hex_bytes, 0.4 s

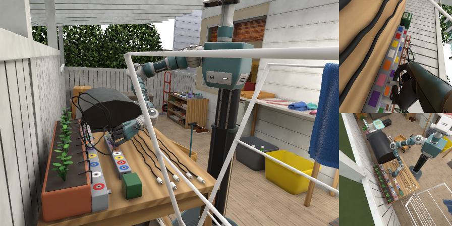R -239 366 864, -90 43 -7, 4 -7 -100, 2, tips 16 34 107, 23 56 109, 7 45 63, -10 43 56, -22 42 51. Base. Camera 421, 2 25 97, 100 -6 0

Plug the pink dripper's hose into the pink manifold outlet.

82E7E68147FA85B81FFFF80A8617BC8167AE7B2800800800800800800800800800800800800
